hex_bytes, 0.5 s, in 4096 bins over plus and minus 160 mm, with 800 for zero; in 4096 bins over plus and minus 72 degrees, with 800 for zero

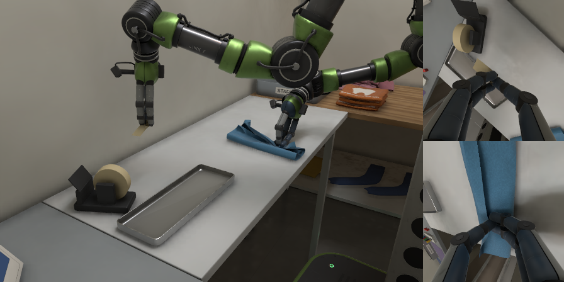R 217 442 1027, -35 85 -40, 56 53 64, 0, tips 0 -3 145, 12 2 145, -12 1 146. L -159 302 838, -2 96 -28, -4 28 96, 0, tips 0 6 146, 12 -3 146, -12 -3 148. Base. Camera 470, 0 39 92, 100 -1 0

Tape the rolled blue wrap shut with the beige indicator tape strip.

7FF8037FD800800800FFF800800800800800800800800800577A71720965AE2C6AFFF800800800800800800800800800800800800
